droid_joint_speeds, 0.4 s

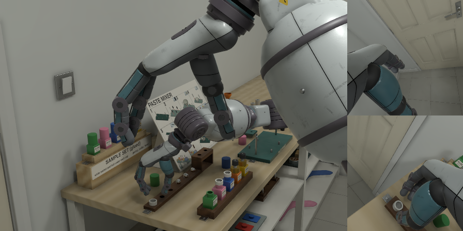R joints 87 52 -57 107 42 -78 55, 798 -270 68, 1 0 -100, 99 -13 1, 36, tips 21 30 153, 33 86 155, 9 86 154. L joints 117 55 -35 99 70 -112 29, 700 398 517, 0 0 -100, -100 0 0, 119, tips 21 14 152, 30 -130 154, 6 -130 154. Torso joints 396. Base. Camera 681 991 733, 4 -95 -31, -100 -3 -3

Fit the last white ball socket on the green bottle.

[-0.01, -0.03, 0.00, -0.04, -0.06, 0.01, 0.04, 0.70, 0.000, 0.000, 0.000, 0.000, 0.000, 0.000, 0.000, 0.000, 0.000, 0.00, 0.00, 0.00, -0.01, 0.00, 0.00, 0.00, 0.00, 0.000, 0.000, 0.000, 0.000, 0.000, 0.000, 0.000, 0.000, 0.000, 0.000, 0.000, 0.000, 0.000]
